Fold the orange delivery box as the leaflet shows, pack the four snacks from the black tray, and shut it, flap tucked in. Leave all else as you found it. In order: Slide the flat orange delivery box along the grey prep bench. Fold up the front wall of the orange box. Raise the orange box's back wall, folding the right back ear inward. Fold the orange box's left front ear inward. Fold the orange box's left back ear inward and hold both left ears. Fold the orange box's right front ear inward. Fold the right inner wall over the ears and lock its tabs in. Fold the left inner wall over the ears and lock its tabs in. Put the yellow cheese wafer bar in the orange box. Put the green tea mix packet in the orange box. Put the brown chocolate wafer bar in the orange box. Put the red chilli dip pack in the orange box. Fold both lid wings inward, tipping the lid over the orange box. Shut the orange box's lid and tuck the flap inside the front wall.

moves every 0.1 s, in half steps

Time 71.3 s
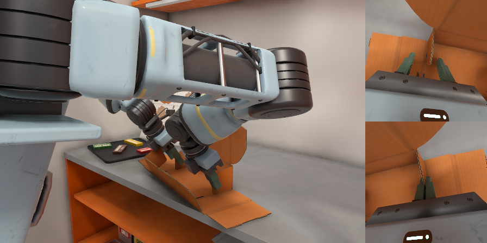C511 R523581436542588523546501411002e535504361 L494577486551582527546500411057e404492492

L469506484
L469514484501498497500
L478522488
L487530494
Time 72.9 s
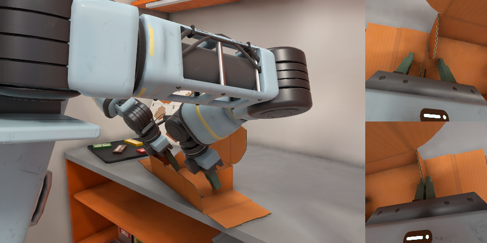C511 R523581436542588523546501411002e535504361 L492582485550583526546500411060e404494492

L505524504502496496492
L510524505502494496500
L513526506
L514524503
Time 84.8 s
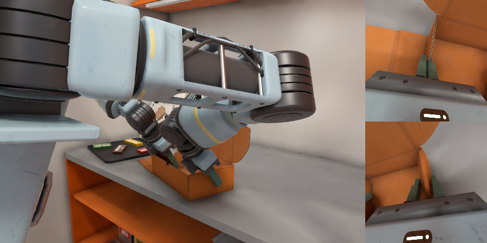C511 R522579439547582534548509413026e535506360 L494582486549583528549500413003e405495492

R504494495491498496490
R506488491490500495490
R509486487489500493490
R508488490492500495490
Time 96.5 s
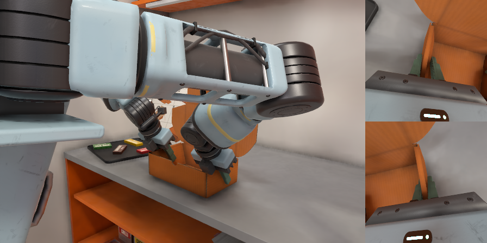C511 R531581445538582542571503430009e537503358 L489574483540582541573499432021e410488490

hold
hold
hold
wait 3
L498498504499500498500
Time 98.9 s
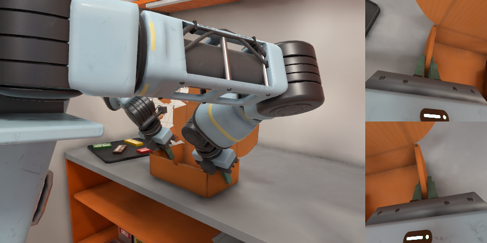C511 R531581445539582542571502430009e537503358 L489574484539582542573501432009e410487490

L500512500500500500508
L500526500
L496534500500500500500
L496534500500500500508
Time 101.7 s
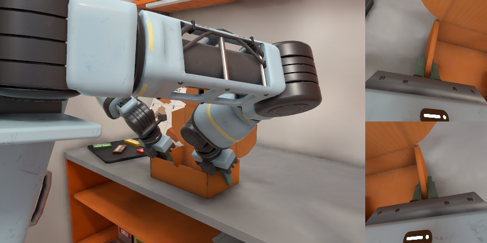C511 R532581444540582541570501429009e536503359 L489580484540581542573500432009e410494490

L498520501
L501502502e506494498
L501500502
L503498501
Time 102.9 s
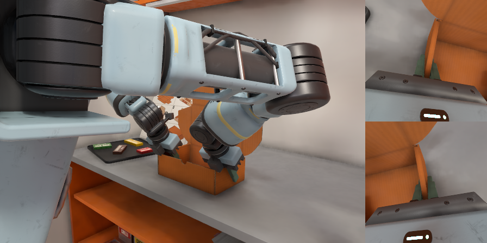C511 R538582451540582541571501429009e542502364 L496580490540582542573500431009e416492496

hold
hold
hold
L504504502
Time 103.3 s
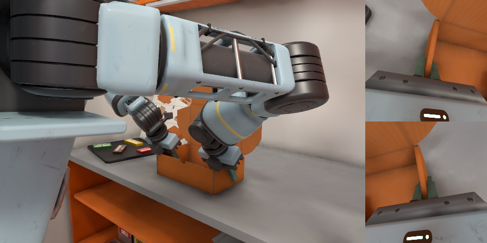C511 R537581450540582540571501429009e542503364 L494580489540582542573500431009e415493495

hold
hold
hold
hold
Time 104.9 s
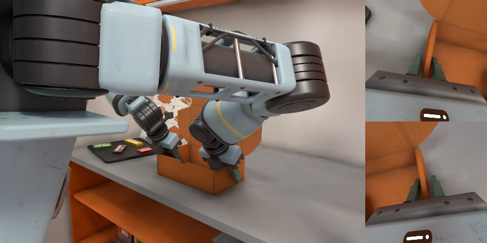C511 R537581450540582540571501429028e542502364 L495579489540582542573500431028e415492495

hold
hold
R481462481 L482462483494494499500
R464424461 L464426466491486496503e470456512
R460406452497496499500e517438468 L458412463488482496500e464448514
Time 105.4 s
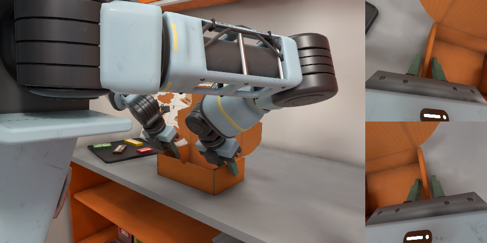C511 R533572446540582541571501429028e544498361 L491571486539582541576496435031e412488497

R467416452494490502503e516440466 L459424476485478495500e459458510
R493436467489480502500e515448460 L476446518482472495500
R517466478485472502500e513462461 L490480556481470496505
R531480485483468503500e511468462 L497496578483468496500
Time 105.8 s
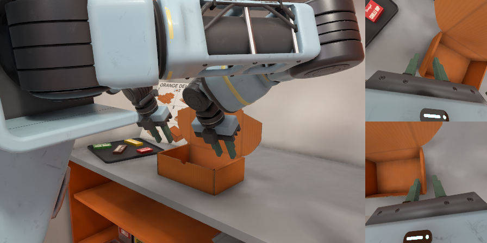C511 R531558438533585540580497440031e547487353 L485560488535586538586486452036e403482499

R535484488483466503504 L490504585483468496500
R533482489483466503500 L476502582486468497500
R532482487483466503500 L462500578487466499505
R532484487483464503500 L455500578487466499500e457500506
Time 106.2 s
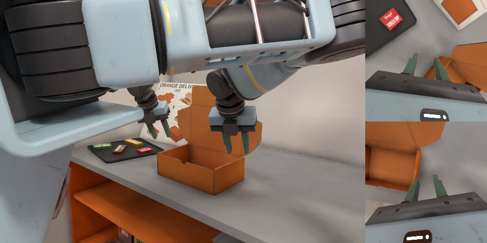C511 R538555436521591536593494463035e549482346 L480560506527589536595480477041e394484501

R535486488483464503504 L452502578487466499500e460498504
R534486490485466502500 L454502577488466500500
R532486491486466504500 L454506574489466502505
R532486501486464504500 L455512575490466504500
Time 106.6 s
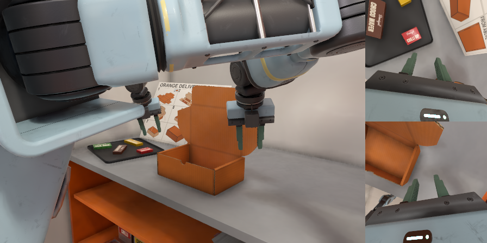C511 R545552433509595530599494490039e549480343 L470561523519593533598479504046e387485502

R529488512488464503500 L456518577492464505500
R526490522490464504500 L458522576493466507500e510508501
R528490525493462504497 L459522578494466509504
R528488525493462504500 L460520575494466509500
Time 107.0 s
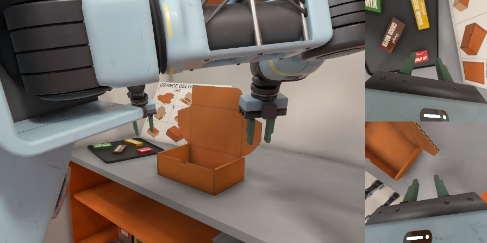C511 R552549437498597524598497518039e548482349 L460565540506595530594485531050e388487502

R528488525492462503496 L459520573493464507503
R526488526492464503500 L460520575494466506500
R527488528492464503500 L460522575495466508500
R527490523492468503500 L466520566495470508500
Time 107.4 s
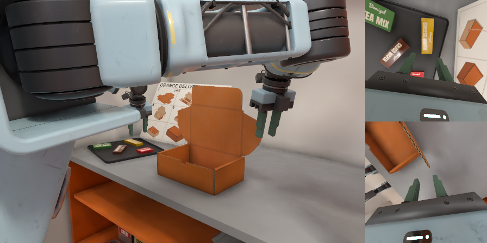C511 R557546443489598517590502545035e544485360 L451570556493597525583492555053e394493501

R523490518495472503500 L470516557494474506500
R517492515497476502500 L475512547496478505500
R510498508 L485508526499488503503
R504500502499496498500
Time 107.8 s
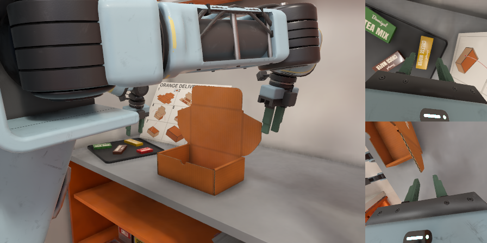C511 R561545446485598512581505559035e540486369 L446573566486597519574497568054e404499499

hold
R500498500500500500500
hold
hold
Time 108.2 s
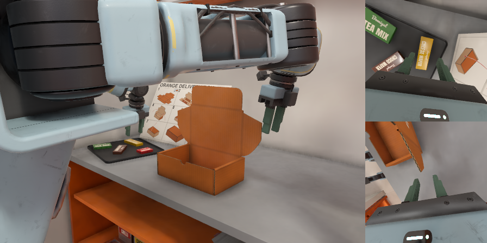C511 R561545446485598512581505559035e540486369 L445573566486597520574497568056e404499499

hold
L496526498500502500494
L494550494e503520498
Re500494500 L495548496500502500500e507518496
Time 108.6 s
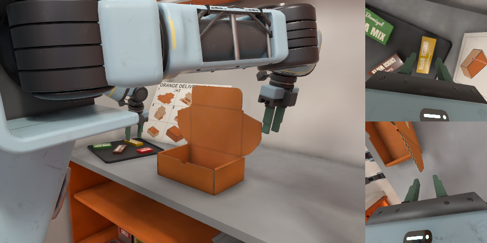C511 R561545446485598512581505559035e540487369 L445580565486597520574497567050e404502499

R500500500 L499530498500502500480
L502516499
L500510500
hold
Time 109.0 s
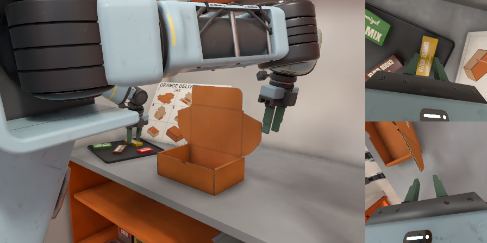C511 R561545446485598512581505559035e540486369 L445582565487597520575496566035e406504498

hold
L501466494500500500504
L504426483
L514422455500498500500
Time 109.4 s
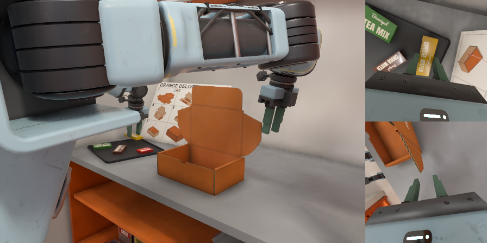C511 R561545446485598512581505559035e540486369 L446572562487597521574496567035e401498500

L524452421
L528470406498498501500e471460506
L531476403498498501500e481466503
L531480403498498501500e493470500
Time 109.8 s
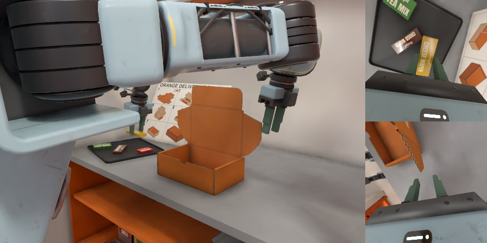C511 R561545446485598512581505559035e540486369 L452565542486597520574496567035e393488501

L530480401
L531478400498498501500
L532480401
L534480403500498500500
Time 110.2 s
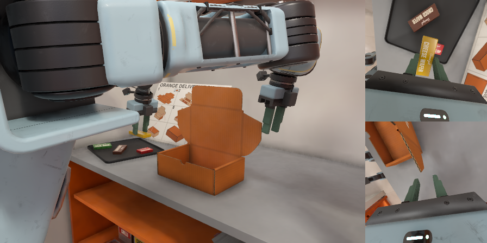C511 R561545446485598512581505559035e540486369 L459561521486597520573497568035e394484501

L537482405500498500500e531480492
L549486410498498501500
L560492415498498501500
L569498421
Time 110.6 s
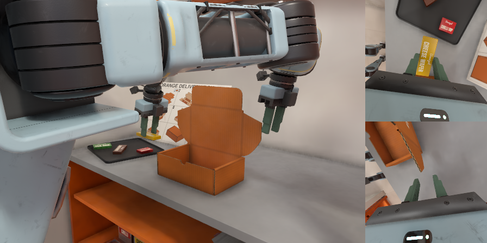C511 R561545446485598512581505559035e539486369 L471558501485597520572497569035e404482499

L573500425500498500500e580500473
L576500429e581500468
L574498430e576504464
L573498425499498498500e578506458
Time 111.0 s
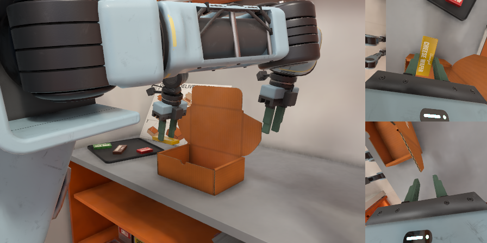C511 R561545446485598512581505559035e540486369 L487558486485597520571497570035e422482492

L572506426e577512454
L564528433e570524453
L554548447
L533576470500498500500
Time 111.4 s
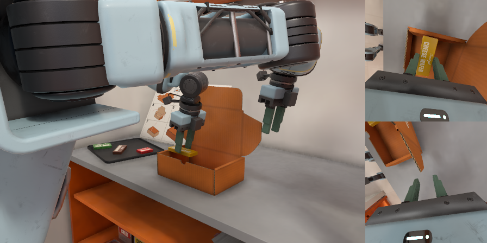C511 R561545446485598512581505559035e540486369 L499564473485597519571497571035e437487482

L512592493
L501582502
L501556502501500497511e506528491
L500530500
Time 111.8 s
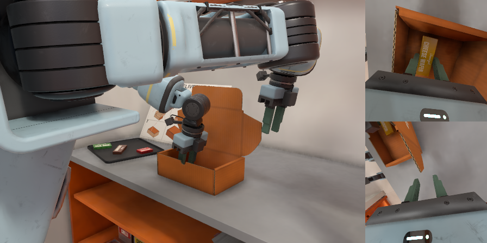C511 R561545446485598512581505559035e540486369 L501581472485597519570497572043e441498478

L500512500
hold
hold
hold
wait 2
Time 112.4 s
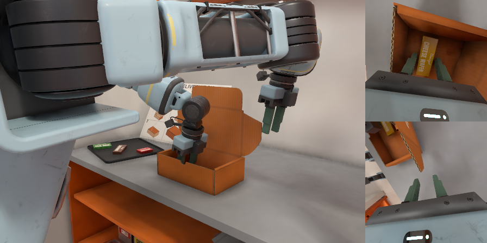C511 R561545446485598512581505559035e540486369 L501582472485597519570496571046e441498478

L499454498500502500503
L494410499498504501505
L488396507497506499500e473432524
L477408517497508499505
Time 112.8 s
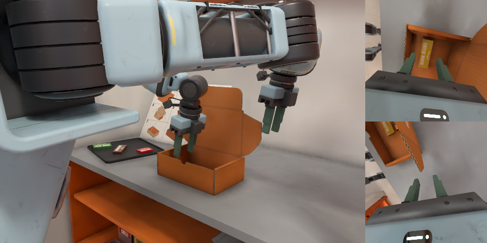C511 R561545446485598512581505559035e539486369 L499564473487597519572497569056e437489482

L456442542498508501500
L436482564497508499504
L426502577497508499500
L426508577496510500504e419494544
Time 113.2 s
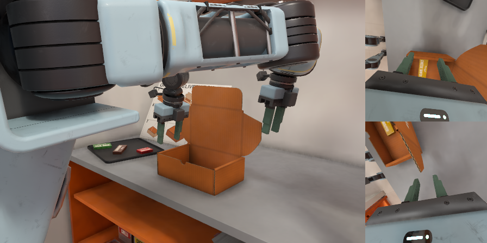C511 R561545446485598512581505559035e539486369 L485560487488598518577498564064e422484492

L427512575496510500500e417496538
L425512573497508499504e417502533
L423514572497508499500e414504528
L422514571497510499505e415506523
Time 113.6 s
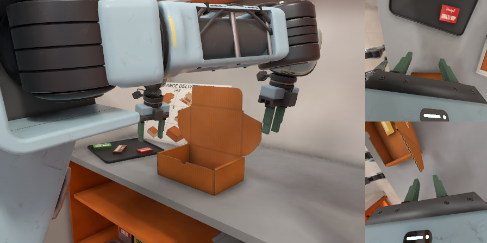C511 R561545446485598512581505559035e540486369 L471562501490598516581499559068e404484499

L422514571497510499500e421506517
L423516570497510502504e425508512
L423514572497510502500e424508508
L424514571497508499504e427508504
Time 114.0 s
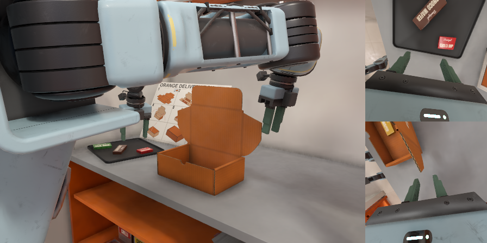C511 R561545446485598512581505559035e540486369 L454565516491598515585500552077e387485502

L423514572497508499500e432510501
L423514570497510499504e440508498
L424514571497510499500
L423514572497508499505
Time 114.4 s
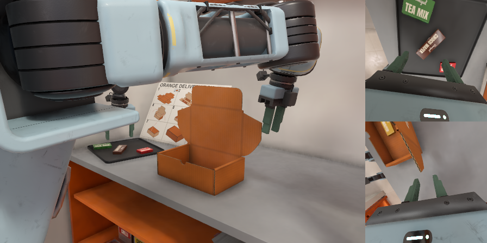C511 R561545446485598512581505559035e539486369 L434569534492599512589501546090e372487501

L424514571497508499500
L423514572497510499504
L423516570497510499500
L428512566498508501500e481506496
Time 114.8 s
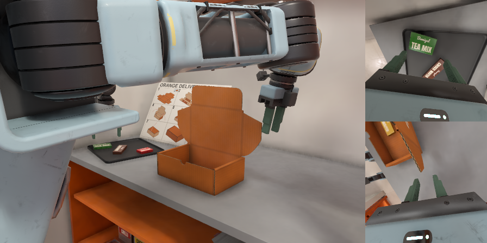C511 R561545446485598512581505559035e539486369 L417572549494599510592502539094e364491500

L455508540e492500498
L485502514500502500500
hold
hold
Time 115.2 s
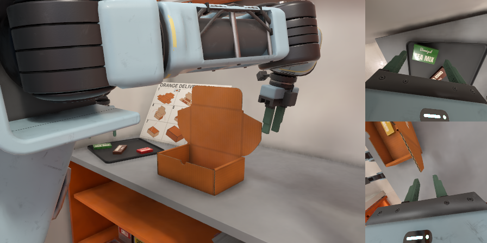C511 R561545446485598512581505559035e540486369 L413573553494599510593502538094e363491500

hold
hold
L501514502502502499494
L500528500502504499492
L500536500
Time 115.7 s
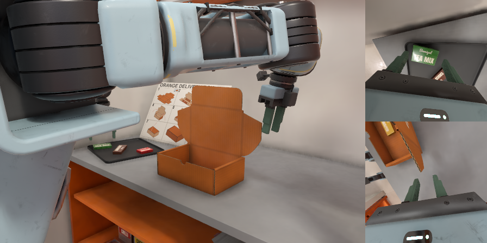C511 R561545446485598512581505559035e540486369 L413575553494599511593501537086e363492500

L500532500
L500518500
L500504500
hold
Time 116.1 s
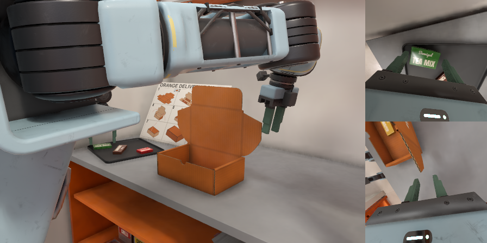C511 R561545446485598512581505559035e540486369 L413580553494599511593501536086e364494500

hold
L500508500
L500514500
L500516500
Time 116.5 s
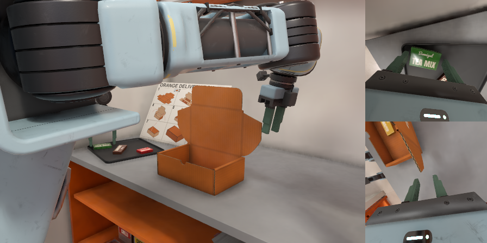C511 R561545446485598512581505559035e540486369 L413582553494599511593502536086e365495500

L500514500
L500510500
hold
hold
hold
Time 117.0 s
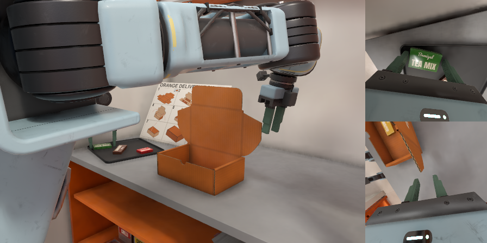C511 R561545446485598512581505559035e540486369 L413584553494599511593501536086e365495500

L500500500500500500483
hold
hold
hold
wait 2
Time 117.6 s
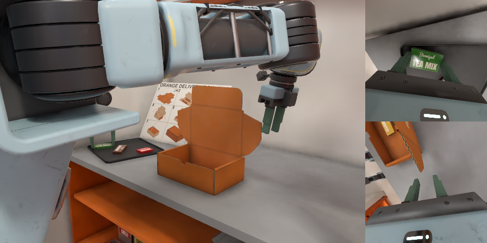C511 R561545446485598512581505559035e540486369 L413584553494599511593501536074e365495500

L505454497500498500500
L511414488500494500500e482462497
L534420464500492500500
L556450439498492501500
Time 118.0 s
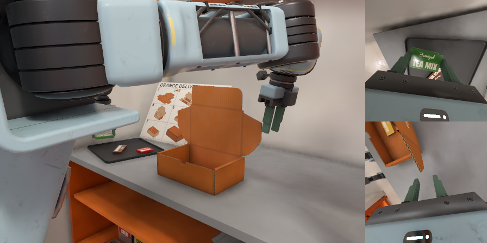C511 R561545446485598512581505559035e539485369 L417571549494599511592501540074e363490500

L568470428499492503500
L572474426500492500500
L572476424500492500500e535484506
L571478425498492501500e544480506
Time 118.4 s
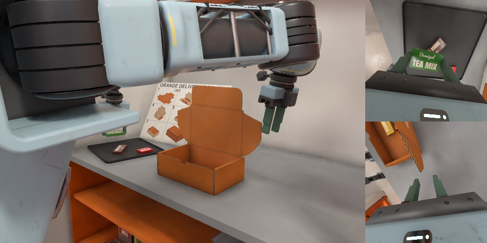C511 R561545446485598512581505559035e540486369 L433565533493599511589501545074e368487501

L573480425498492501500e551486506
L575482424499492498500e553490505
L576490426500492500500e563492503
L581490430500492500500e573488499
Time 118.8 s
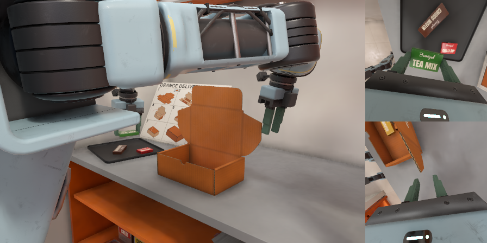C511 R561545446485598512581505559035e540486369 L449561517492599510586502551074e380484502

L581498430500492500500e581496496
L579504431500492500500e580498492
L582502432499492498500e584500487
L585498432499492498500e585500482
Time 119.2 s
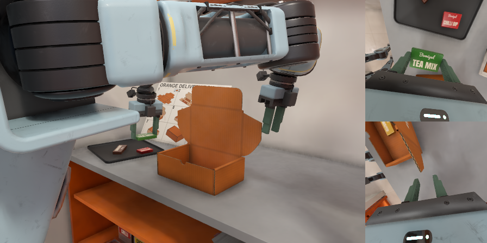C511 R561545446485598512581505559035e539485369 L467560502491599510583502556074e399483500

L581500430500492500500e585504477
L583500429500492500500e586504472
L581500430500492500500e585506466
L581500430500492500500e583506459
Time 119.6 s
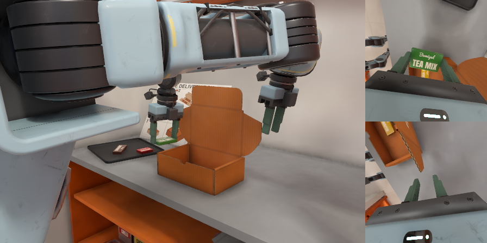C511 R561545446485598512581505559035e540486369 L485561486490599509579502561074e418484494

L581498430499492498500e580504454
L580502428499492498500
L581500430502492499500
L579504431502492499500
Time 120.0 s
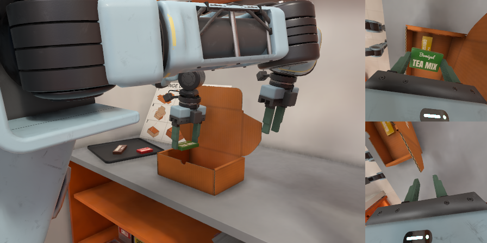C511 R561545446485598512581505559035e540486369 L503561471490599508575502566074e436487483

L575522436500492500500
L563546446500492500500
L539576468501494497500e542548450
L516592492501496497500e520550468
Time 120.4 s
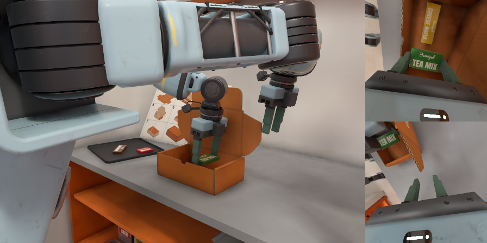C511 R561545446485598512581505559035e540486369 L517570460489599507571502571074e449495469

L502584503
L499562503502500499511
L501534502
L500512500500500500500
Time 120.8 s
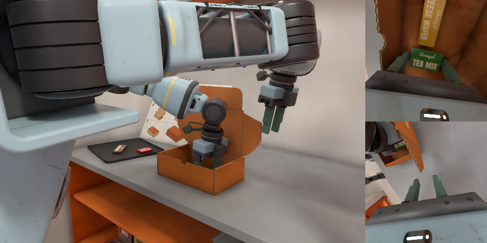C511 R561545446485598512581505559035e539486369 L517584460490599508570502571085e451504465

L499504503
hold
hold
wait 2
L498458501500504500500
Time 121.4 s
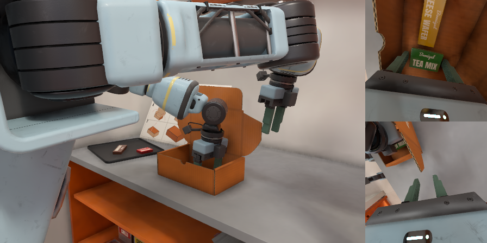C511 R561545446485598512581505559035e539486369 L517584460490599508570501571085e451504465

L496414500498508501497
L492392503497512499500e483430532
L482400509497514499494e475432535
L458430531499516498500e456450554
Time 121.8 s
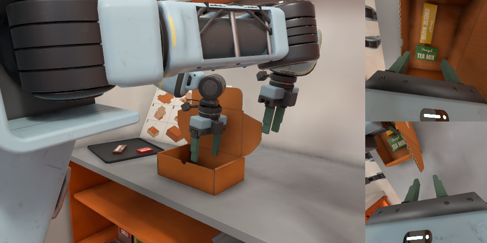C511 R561545446485598512581505559035e539486369 L516566460492599508575501566079e447490472

L434464553497518499497e432466569
L420490565496520500500e420480572
L421498569497520499500e414486566
L418508566497520499500e414496559
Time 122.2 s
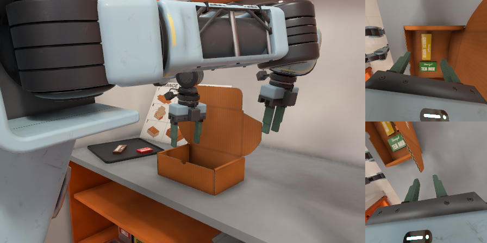C511 R561545446485598512581505559035e540486369 L499559474494600507585501553076e430485487

L421504566497520499495e414498552
L420504567497520499500e410496545
L418506568497520499497e409498539
L417502567497520499500e407500533
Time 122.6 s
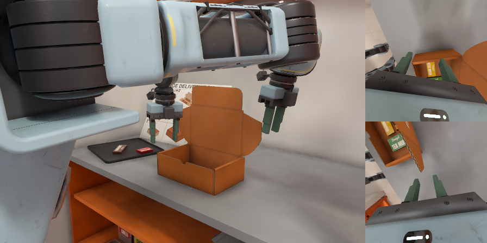C511 R561545446485598512581505559035e540486369 L482560488497600506592501539068e410484497

L417504564497520499500e410502526
L421504566497520499500e413504519
L424508571497520499495e419506513
L429516575497518499500e427510508
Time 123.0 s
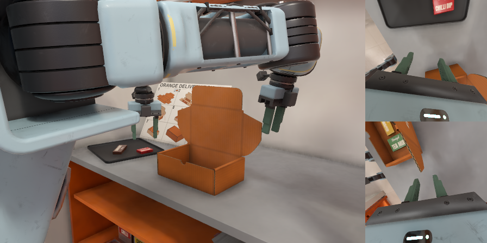C511 R561545446485598512581505559035e540486369 L464561503498600504597501524063e391485502

L434522579497518499497e441510504
L438526582497520499500
L441526582497520499497
L441528582497520499500
